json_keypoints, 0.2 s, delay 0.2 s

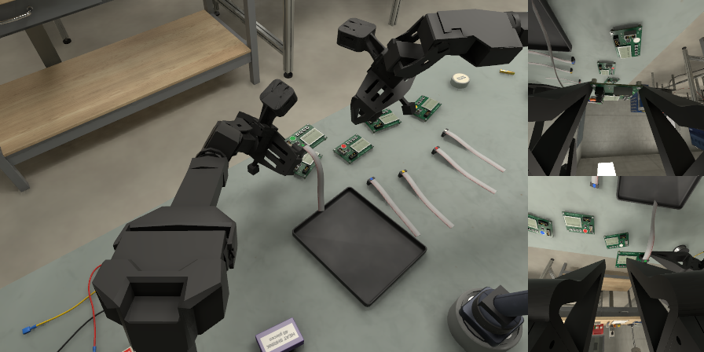R 360 -21 204, 39 14 -91, -29 96 3, 24. L 428 79 123, 12 -75 -66, 99 13 2, 54. Camera 1 397 700, 54 -32 -78, -56 -83 -5
{"right": {"points": [313.2, -38.2, 313.7, 366.1, -42.0, 203.8, 353.1, 0.1, 204.9]}, "left": {"points": [413.7, 168.2, 201.8, 464.2, 83.6, 124.0, 391.1, 73.7, 122.4]}}

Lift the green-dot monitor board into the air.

{"right": {"points": [320.0, -25.7, 300.1, 372.8, -29.9, 190.1, 359.7, 12.3, 191.1]}, "left": {"points": [369.7, 117.8, 218.7, 430.4, 38.4, 143.8, 363.8, 20.1, 141.2]}}
